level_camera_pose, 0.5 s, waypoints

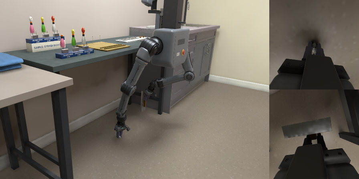R 146 878 2075, -30 91 29, 69 0 72, 22. L -107 1080 1675, -12 98 13, 74 0 67, 18. Base. Camera 1099, 1 35 94, 100 -3 0
R536720769470591529569500572022 L473770669488598513574500567018 B500500500

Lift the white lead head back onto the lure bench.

R536719769469590530569500572000 L479759665488598513574500567000
